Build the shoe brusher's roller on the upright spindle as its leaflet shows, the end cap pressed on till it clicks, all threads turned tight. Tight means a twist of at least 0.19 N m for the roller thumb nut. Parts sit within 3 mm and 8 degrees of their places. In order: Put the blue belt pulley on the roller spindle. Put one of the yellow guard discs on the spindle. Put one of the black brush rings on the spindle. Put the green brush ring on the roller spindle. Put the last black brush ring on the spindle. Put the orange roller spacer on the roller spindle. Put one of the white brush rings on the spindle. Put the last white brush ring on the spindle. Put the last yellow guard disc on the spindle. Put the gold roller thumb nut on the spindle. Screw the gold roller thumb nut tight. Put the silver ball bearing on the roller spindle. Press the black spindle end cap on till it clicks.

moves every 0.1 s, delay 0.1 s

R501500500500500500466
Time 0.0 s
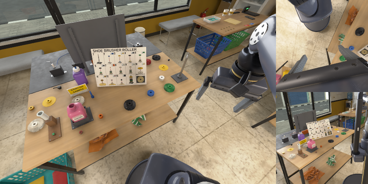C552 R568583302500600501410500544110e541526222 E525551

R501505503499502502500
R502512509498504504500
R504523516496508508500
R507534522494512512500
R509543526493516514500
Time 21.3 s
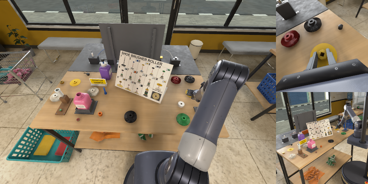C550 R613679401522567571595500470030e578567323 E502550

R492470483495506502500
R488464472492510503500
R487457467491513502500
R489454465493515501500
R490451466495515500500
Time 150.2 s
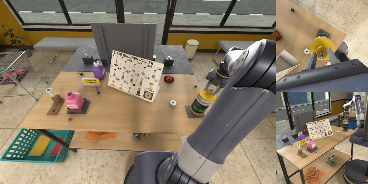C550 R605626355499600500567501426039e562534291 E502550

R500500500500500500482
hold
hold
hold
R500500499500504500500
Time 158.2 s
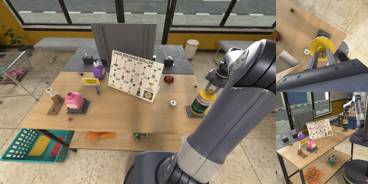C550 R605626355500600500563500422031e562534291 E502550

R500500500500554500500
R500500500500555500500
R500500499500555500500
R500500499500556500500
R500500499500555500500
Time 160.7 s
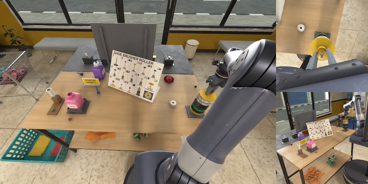C550 R605626355500600500597500524031e562534291 E502550

R499500500500550500500
R499499500500532500500
R500499500500512500500
hold
hold
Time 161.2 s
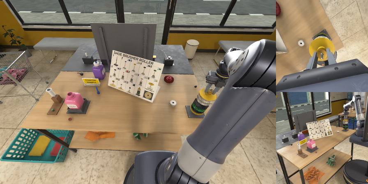C550 R605626355500600500594500465031e562534291 E502550

R500499499500500500510
R500499499500500500508
hold
R500500500
R499500500500496500500
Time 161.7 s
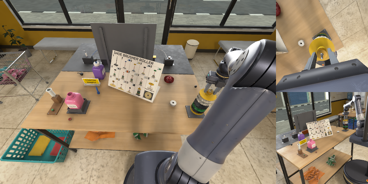C550 R605626355500600500594500465039e562534291 E502550

R499500499500477500500
R500499499500456500500
R500499499500446500500
R500500500500445500500
R500500500500444500500
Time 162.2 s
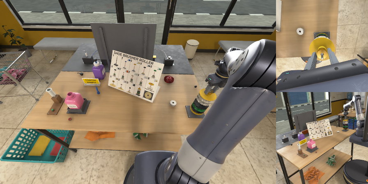C550 R605626355500600500596500529039e562534291 E502550

R500500499500445500500
R500499499500444500500
R500499499500444500500
R500500500500444500500
R500500499500445500500
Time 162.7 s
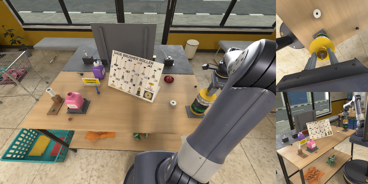C550 R605626355501600500524500597039e561534291 E502550

R500500499500444500500
R500499499500445500500
R500499500500445500500
R500499500500446500500
R500500500500445500500
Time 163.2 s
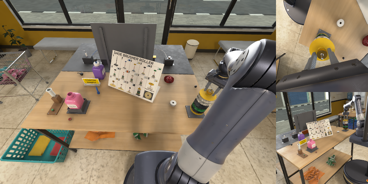C550 R605626355501600501429500570039e561534290 E502550

R500500499500445500500
R500500499500444500500
R500499499500445500500
R500499500500445500500
R500500500500445500500
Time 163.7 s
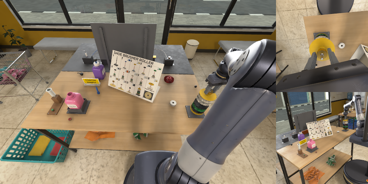C550 R605626355500600501404501474039e561534290 E502550

R500500499500445500500
R500500499500445500500
R499499499500445500500
R499499499500445500500
R500499499500445500500
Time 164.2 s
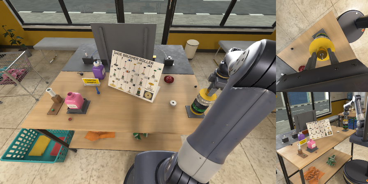C550 R605626355499600501473501404039e562534291 E502550

R500500499501445500500
R500500500501444500500
R500499499500449499500
R500500499500469499500
R500500500500489500500
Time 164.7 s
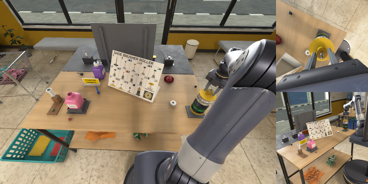C550 R605626355500600500564500423039e562534291 E502550

hold
R500499499500500500482
R499499499
hold
hold
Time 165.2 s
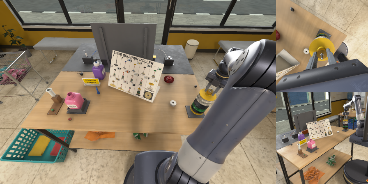C550 R605626355500600500568500426031e562534291 E502550

R500500499500504500500
R500500499500523500500
R500500499500544500500
R500500500500554500500
R500500500500556500500
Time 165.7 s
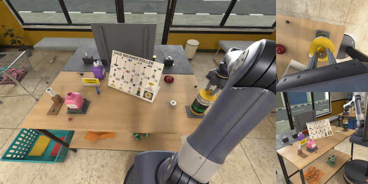C550 R605626355500600500530500405031e562534291 E502550

R500500499500555500500
R500500499500555500500
R500500499500556500500
R500500499500556500500
R500500499500555500500
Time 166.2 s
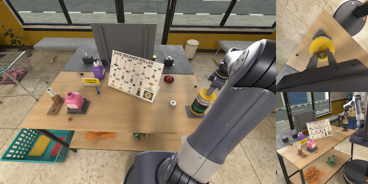C550 R605626355500600501433501426031e562534291 E502550

R500500499500555500500
R500500499500555500500
R500500499500555500500
R500500499500555500500
R500500499500556500500
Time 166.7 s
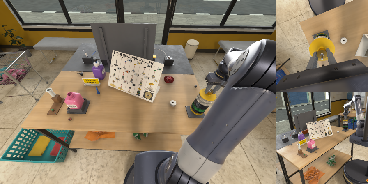C550 R605627355501600501402500519031e562534290 E502550

R500500499500556500500
R500500499500554500500
R500500499500554500500
R499500499500556500500
R499500499500555500500
